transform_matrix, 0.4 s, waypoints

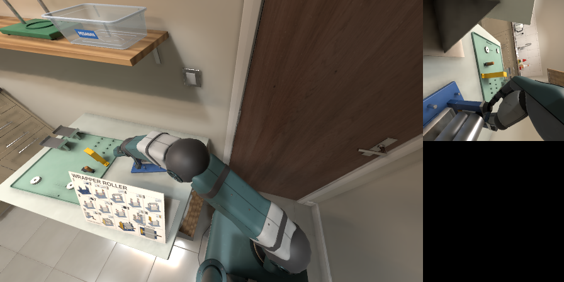R 319 703 158, 52 16 -84, -29 96 0, 7, tips 15 32 124, 16 65 125, 6 44 72. Base. Camera 13 190 803, 59 13 -80, 21 -98 0
matrix: -0.804 -0.287 0.521 0.319 -0.241 0.958 0.157 0.703 -0.544 0.001 -0.839 0.158; gripper: 0.007; thumb: 0.015 0.032 0.124; index: 0.016 0.065 0.125; middle: 0.006 0.044 0.072
base: 0.000 0.000 0.000

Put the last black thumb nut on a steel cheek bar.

matrix: -0.923 -0.110 0.370 0.318 -0.099 0.994 0.047 0.702 -0.373 0.007 -0.928 0.158; gripper: 0.000; thumb: 0.019 0.062 0.110; index: 0.021 0.032 0.109; middle: 0.006 0.044 0.067
